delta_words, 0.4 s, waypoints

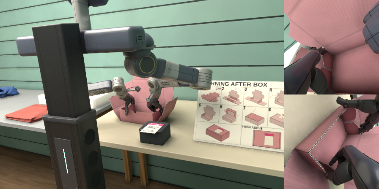R 64 484 1398, 52 82 23, -74 29 61, 9, tips 17 28 124, 16 60 125, 7 43 65, -10 41 58, -22 40 52. L -114 472 1449, 1 100 10, -20 10 -97, 96, tips 16 37 106, 21 -130 107, 4 -133 107, -12 -131 104, -31 -125 84. Base. Camera 532, -2 25 97, 100 8 0

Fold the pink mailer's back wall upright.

R right 2 up 9 tipnear 1 open 3t499500500i499505500m500500506r500499505l501498507 L left 1 down 8 near 2 tipnear 3 ccw 1 tipleft 1t500499500i499500499m499518509r500500500l500500500 B500500500
